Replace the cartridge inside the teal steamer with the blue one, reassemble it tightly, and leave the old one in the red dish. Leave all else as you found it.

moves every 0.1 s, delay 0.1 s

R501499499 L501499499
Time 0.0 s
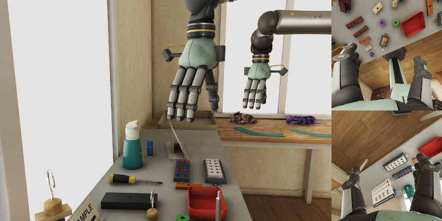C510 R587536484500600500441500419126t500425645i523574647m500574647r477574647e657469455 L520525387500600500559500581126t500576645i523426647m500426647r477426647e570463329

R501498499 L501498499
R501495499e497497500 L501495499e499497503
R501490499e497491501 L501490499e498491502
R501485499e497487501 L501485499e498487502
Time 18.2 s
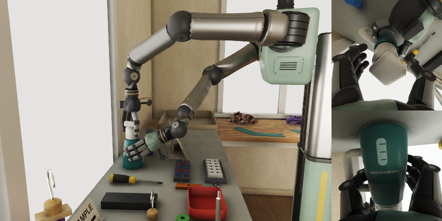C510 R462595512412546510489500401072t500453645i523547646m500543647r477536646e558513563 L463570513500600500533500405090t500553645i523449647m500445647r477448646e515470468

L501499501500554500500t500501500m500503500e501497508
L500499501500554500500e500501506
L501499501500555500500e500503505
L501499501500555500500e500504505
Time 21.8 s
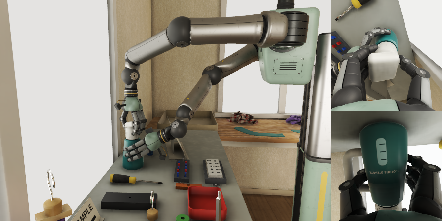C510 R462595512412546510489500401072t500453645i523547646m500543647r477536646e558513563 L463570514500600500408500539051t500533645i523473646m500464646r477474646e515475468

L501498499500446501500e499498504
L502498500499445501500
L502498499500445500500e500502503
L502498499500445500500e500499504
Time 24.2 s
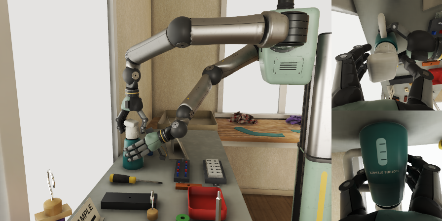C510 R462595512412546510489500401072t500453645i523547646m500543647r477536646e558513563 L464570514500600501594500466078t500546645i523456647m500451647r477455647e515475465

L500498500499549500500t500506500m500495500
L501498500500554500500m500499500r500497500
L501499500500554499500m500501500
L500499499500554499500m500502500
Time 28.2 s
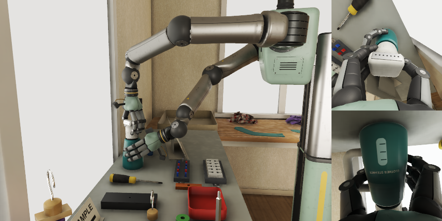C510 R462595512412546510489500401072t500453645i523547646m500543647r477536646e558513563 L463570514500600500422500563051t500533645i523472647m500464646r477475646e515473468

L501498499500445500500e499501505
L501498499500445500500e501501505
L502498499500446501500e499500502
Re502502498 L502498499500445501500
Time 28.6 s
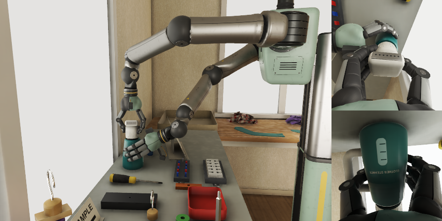C510 R462595512412546510489500401072t500453645i523547646m500543647r477536646e558513563 L463569514500600500401500485051t500533645i523472647m500464646r477475646e515473468

L502498499500445500500e500501504
L502498499500445500500e500496504
L503498500499445501500
L503498500499446501500e500504503
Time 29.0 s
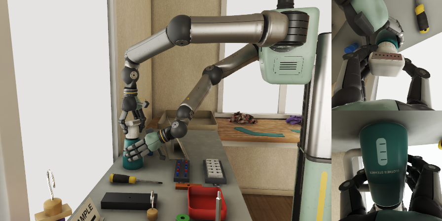C510 R462595512412546510489500401072t500453645i523547646m500543647r477536646e558513563 L463569514500600500445501416051t500533645i523472647m500464646r477475646e515473467

L503498500500446500500e501498504
R501499501 L503498500500453500500
L503498500499466500500
L503498500499480500500e500502505
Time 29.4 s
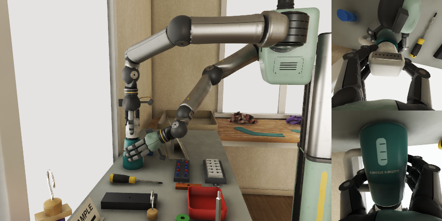C510 R462595512412546510489500401072t500453645i523547646m500543647r477536646e558513563 L463569513500600500516500401051t500533645i523472647m500465646r477475646e515473466

L503497501500492501500
L502495501500498500500e499494505
L502494500e500492507
L502493501
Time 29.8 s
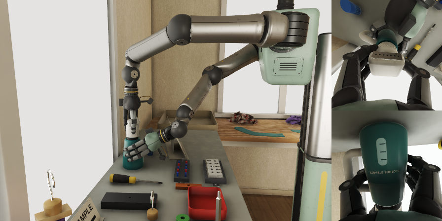C510 R462595512412546510489500401072t500453645i523547646m500543647r477536646e558514564 L463568513500600500528500404051t500533645i523472647m500465646r477475646e515472466

L502495500
L502497500
hold
hold
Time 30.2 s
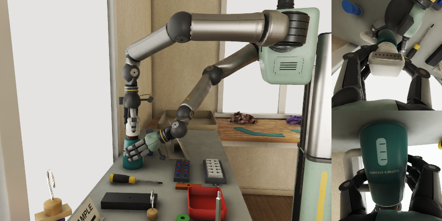C510 R462595512412546510489500401072t500453645i523547646m500543647r477536646e558514563 L463567513501600500528500404051t500533645i523472647m500465646r477475646e515471466

L500492501
L500485501
L501477498500497501500e501485500
L501473492500494501500e502478494
L502474478500490500500e502480484
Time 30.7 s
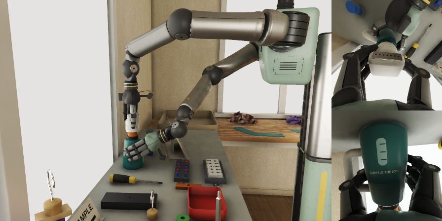C510 R462595512412546510489500401072t500453645i523547646m500543647r477536646e558514563 L463560512500600500531500405051t500533645i523472647m500465646r477475646e516464464

L504480464500485500500e503484471
L504488454500483500500e505490461
L504497448500482500500e506499459
L504506448500482500500e506507462
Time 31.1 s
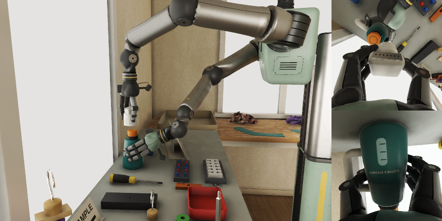C510 R462595512412546510489500401072t500453645i523547646m500543647r477536646e558514563 L464553499500600500549500413051t500533645i523472647m500465646r477475646e517459452

L504512451500482500500e507509466
L504519453500482500500
L504525456500482500500
L503532460499482500500
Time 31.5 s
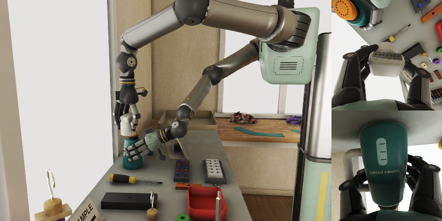C510 R462595512412546510489500401072t500453645i523547646m500543647r477536646e558513563 L465558476500600501571501429051t500533645i523472647m500465646r477475646e521462434

L503537466499482500500
L503542472500482500500
L502545479500482501500
L502548485500482501500
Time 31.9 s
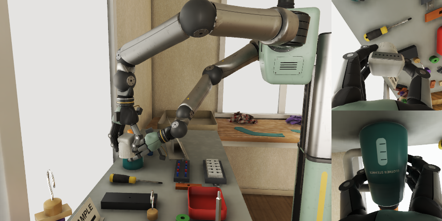C510 R462595512412546510489500401072t500453645i523547646m500543647r477536646e558513563 L465578459500600500589500455051t500533645i523472647m500465646r477475646e524475426

L502548491500483501500
L502544496500488500500
L501535500500493500500t500470489i500520494m500517496r500516495
L501523501500497501500t500489498i500507499m500506500r500505499
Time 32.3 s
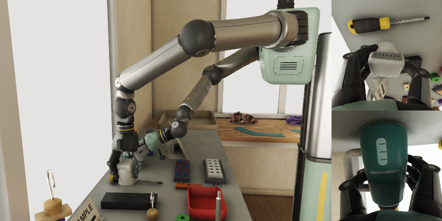C510 R462595512412546510489500401072t500453645i523547646m500543647r477536646e558513563 L466598456501600500597499475051t500533645i523472647m500465646r477475646e523488431

L502512501t500501500i500499500m500499500r500499500
hold
Li500499500m500499500
L501499500t500499500i500499500m500499500r500499500
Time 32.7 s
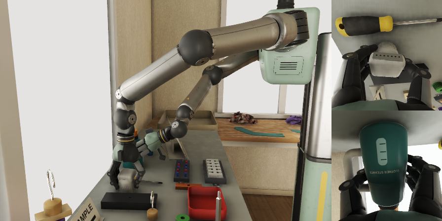C510 R462595512412546510489500401072t500453645i523547646m500543647r477536646e558513563 L466603456500600500597500477055t500536645i523471647m500463647r477473646e524490431

Lt500502500i500497500m500497500r500497500
Lt500506500i500491500m500494500r500491500
Lt500511500i500485499m500491500r500482500
Lt500510500m500491500
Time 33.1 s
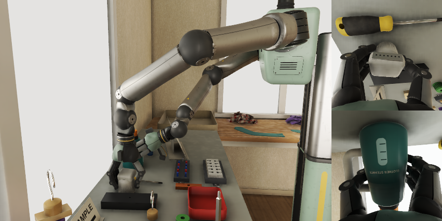C510 R462595512412546510489500401072t500453645i523547646m500543647r477536646e558513563 L466603456500600500597500477062t500539645i523466647m500459647r477468647e524490431

Lt500506500i500493499m500495500r500491500
Lt500502500
Lm500501500
Lm500502500
L502497501m500503500
L502493501
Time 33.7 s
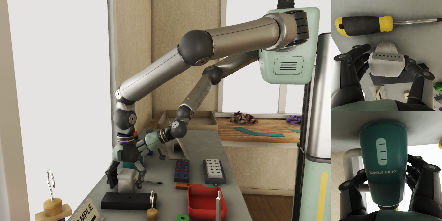C510 R462595512412546510489500401072t500453645i523547646m500543647r477536646e558513563 L466603456500600500597500477074t500546645i523456646m500453647r477456647e523490431

L501487500
L501475500e499485496
L502464501500501500500e499478493
L502455501500504500500
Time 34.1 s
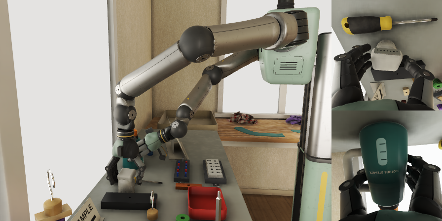C510 R462595512412546510489500401072t500453645i523547646m500543647r477536646e558513563 L466598456500600500597500477072t500546645i523456646m500456647r477456647e524486429

L502452502500508500500t500498500i500502500m500502500r500502500
L501452503500512500500t500495500i500505500m500505500r500505500
L501453505500516499500
L501453508499518499500t500495500i500505500m500505500r500505500
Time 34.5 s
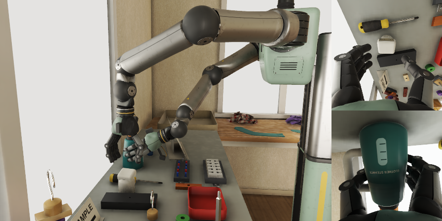C510 R462595512412546510489500401072t500453645i523547646m500543647r477536646e558513563 L466578456499600500594501465069t500544645i523458646m500457647r477458647e526475423

L501454511499518500500t500495500i500504500m500505500r500504500e499474505
L501455514500518500500t500491499i500504500r500504500e498475508
L501457517500517499500t500499500i500501500m500501500r500501500e497472514
L501459523500517499500t500496500i500502500m500502500r500502500e495472520
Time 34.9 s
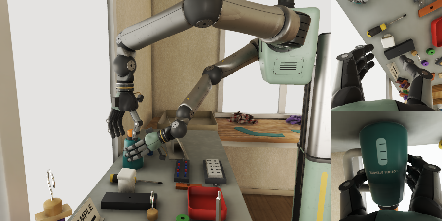C510 R462595512412546510489500401072t500453645i523547646m500543647r477536646e558513563 L466558460499600500581501441058t500538645i523463646m500463647r477463647e526464423

L500462527499517500500t500501500i500501500m500501500r500501500e495473523
L500466532500518500500e495473527
L500472536500517500500
L500480541500517500500
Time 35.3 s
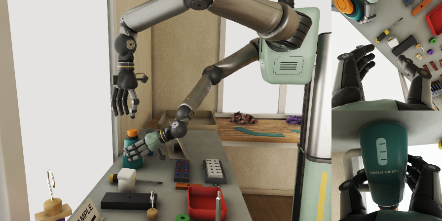C510 R462595512412546510489500401072t500453645i523547646m500543647r477536646e558513563 L465541472499600500562501422055t500537645i523464646m500464647r477464647e525451431

L500488545500518500500
L500498545500517500500
L500506545500517500500
L500515543500518500500
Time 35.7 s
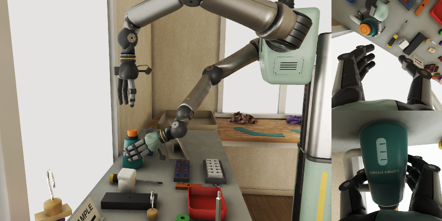C510 R462595512412546510489500401072t500453645i523547646m500543647r477536646e558513563 L464536493499600500536500407056t500537645i523464646m500464647r477464647e521448450

L500521539500518500500e492511540
L500529533500517500500
L500534527500517500500
L501535518500516500500
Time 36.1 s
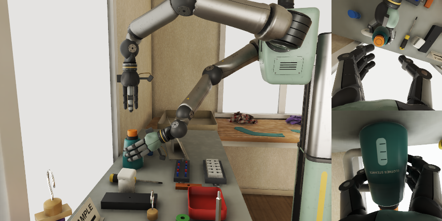C510 R462595512412546510489500401072t500453645i523547646m500543647r477536646e558513563 L463547509500600500510500400056t500537645i523464646m500464647r477464647e518454464

L501532511500513501500
L502523505501509501500
L502512502501506501500
L502505500
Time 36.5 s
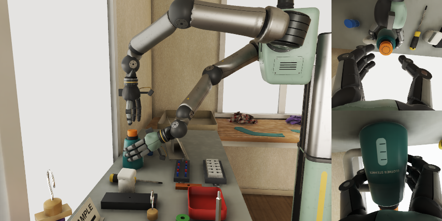C510 R462595512412546510489500401072t500453645i523547646m500543647r477536646e558513563 L463559513500600500493500400056t500537645i523464646m500464647r477464647e517459468

L502502501
L501500501500500500500
hold
hold
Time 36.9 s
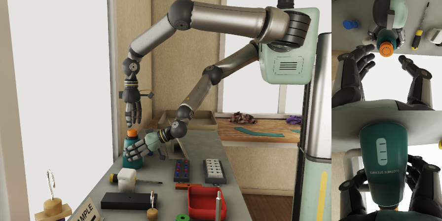C510 R462595512412546510489500401072t500453645i523547646m500543647r477536646e558513563 L463561514500600500490500400056t500537645i523464646m500464647r477464647e516460468

L502502500
L502507499t500499500i500502500m500502500r500502500
L502515499499500500500i500501500m500501500r500501500
L502519500t500495500i500502500m500503500r500503500
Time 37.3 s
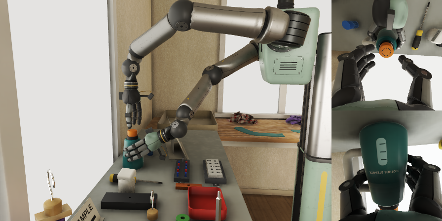C510 R462595512412546510488500401072t500453645i523547646m500543647r477536646e558513563 L463563513500600500490500400055t500537645i523464646m500464647r477464647e516461468

L502517501t500497500i500502500m500503500r500503500
L502510500500500500500t500495500i500506500m500506500r500506500
L502504500t500493500i500509500m500509500r500508500
Lt500490500i500511500m500511500r500511500
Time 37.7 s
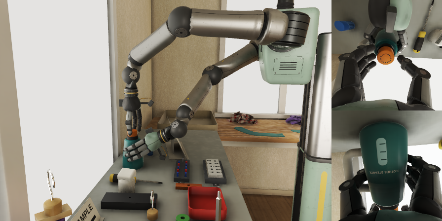C510 R462595512412546510489500401072t500453645i523547646m500543647r477536646e558513563 L463570513500600499490499400049t500534645i523467646m500467647r477468647e516466469

Lt500488500i500512500m500504500r500512500
Lt500499500i500499500m500501499r500500499
Lt500498499i500498500m500504499r500498500
L502494500t500496498i500498499m500508498r500498499
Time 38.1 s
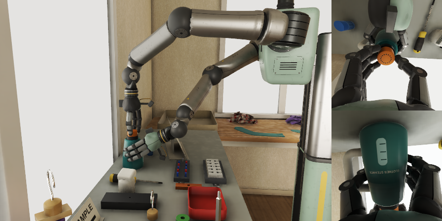C510 R462595512412546510489500401072t500453645i523547646m500543647r477536646e558513563 L463570513500600500490500400039t500527645i523478647m500470647r477479647e516466469

L502487500t500493497i500501499r500501499
L502480498t500491498i500505499m500510498r500505499
L505478494
L511484483i500503500
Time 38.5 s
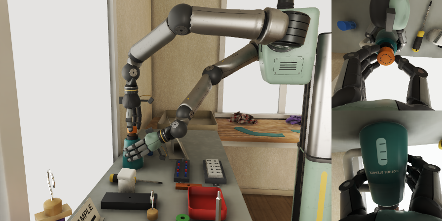C510 R462595512412546510489500401072t500453645i523547646m500543647r477536646e558513563 L463565513500600500490500400038t500526644i523476646m500471647r477477646e516463468

L516492472i500502500m500511498
L520502462m500512498r500501500
L523509458
L524514457
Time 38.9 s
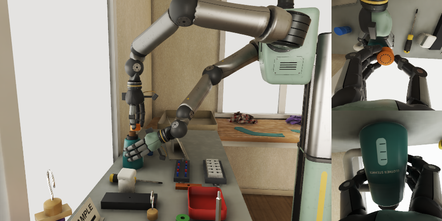C510 R462595512412546510489500401072t500453645i523547646m500543647r477536646e558513563 L469562501500600500490499400037t500526644i523480646m500471647r477480645e517459453

L524517458e509513457
L523520459500500499500e510515462
L522523460e511512467
L522525462e512514469
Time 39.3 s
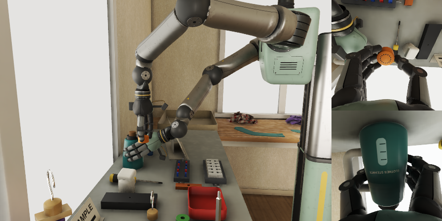C510 R462595512412546510488500401072t500453645i523547646m500543647r477536646e558513563 L480571480500600500490500400037t500526645i523480646m500471648r477481645e523464429

L521527463e514521468
Ri500470495 L520532464e514524470
L518535467e513526477
L515538474e510527485
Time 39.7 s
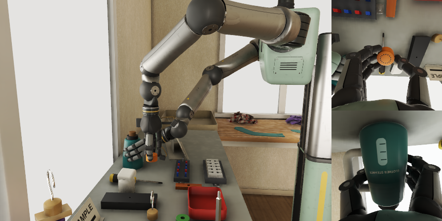C510 R462595512412546510489500401072t500453645i523547646m500543647r477536646e558514563 L489585464500600500490500400037t500526645i523480646m500471648r477481645e530474416

L512540481e505523494
L507535490
L503526498t500494499i500501500m500510498r500501500
L501517500t500498500m500503500
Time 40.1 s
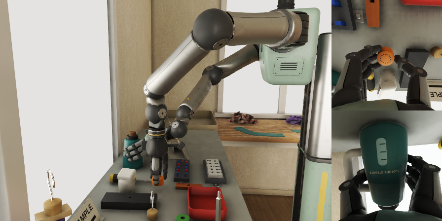C510 R462595512412546510489500401072t500453645i523547646m500543647r477536646e558514564 L493600456501600500490500400037t500526645i523480646m500471648r477481645e531481415

L501510501t500501500i500499500m500499500r500499500
L501503501
Lt500501500i500498500m500499500r500498500
Lt500501500i500498500m500499500r500498500
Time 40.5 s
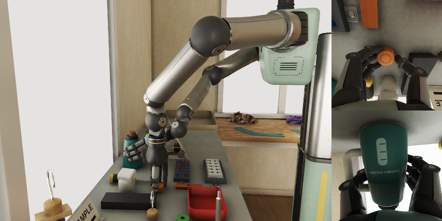C510 R462595512412546510489500401072t500453645i523547646m500543647r477536646e558514564 L493606456501600500490500400040t500527645i523480646m500469648r477480646e531484416

Lt500503500i500496500m500497500r500496500
Lt500507499i500491500m500494499r500490500
Lt500509500i500488501m500494499r500488501
Lt500507500m500497499r500489501
